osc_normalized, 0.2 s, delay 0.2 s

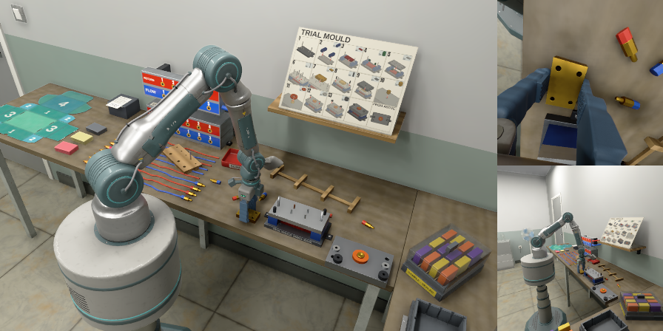R 490 -109 14, 5 1 -100, 97 24 5, 48. Camera -377 -811 1059, 62 51 -60, 65 -76 2

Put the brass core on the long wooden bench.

[0.000, 0.000, 0.000, 0.000, 0.000, 0.000, -0.38]
